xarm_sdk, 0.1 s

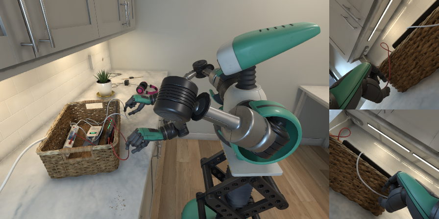R 558 -190 1016, 69 20 -70, 67 19 72, 7, tips 15 32 124, 16 63 125, 6 44 74, -10 40 66, -21 39 59. L 475 101 1003, 62 34 -71, -69 -18 -70, 5, tips 16 -33 123, 16 -62 124, 6 -43 74, -10 -40 65, -22 -39 59. Base. Camera 306 673 1494, 5 -88 -47, -100 -6 1
right.set_servo_cartesian([557.6, -189.7, 1015.5, 134.0, 0.0, 106.0])
right.set_gripper_position(62)
right.move_thumb(15.4, 31.5, 123.8)
right.move_index(15.7, 63.3, 124.7)
right.move_middle(6.4, 43.7, 74.0)
right.move_ring(-9.9, 40.3, 65.6)
right.move_little(-20.9, 38.8, 59.3)
left.set_servo_cartesian([474.7, 100.7, 1003.2, -135.4, 7.0, -68.3])
left.set_gripper_position(45)
left.move_thumb(15.7, -32.8, 123.2)
left.move_index(16.0, -62.3, 124.1)
left.move_middle(6.3, -43.3, 73.6)
left.move_ring(-9.8, -40.1, 65.5)
left.move_little(-21.6, -39.0, 59.0)
base.move(0.0, 0.0, 0.0)

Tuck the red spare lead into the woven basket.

right.set_servo_cartesian([563.6, -188.8, 1010.1, 134.0, 0.1, 106.0])
right.set_gripper_position(0)
right.move_thumb(14.4, 29.5, 124.8)
right.move_index(14.7, 64.3, 125.7)
right.move_middle(6.4, 43.7, 75.0)
right.move_ring(-9.9, 40.3, 66.6)
right.move_little(-20.9, 38.8, 60.3)
left.set_servo_cartesian([479.6, 104.2, 996.8, -135.5, 7.0, -68.3])
left.set_gripper_position(0)
left.move_thumb(16.7, -49.8, 118.2)
left.move_index(18.0, -46.3, 119.1)
left.move_middle(6.3, -43.3, 71.6)
left.move_ring(-9.8, -41.1, 63.5)
left.move_little(-20.6, -39.0, 57.0)
base.move(-0.2, 0.1, 0.0)
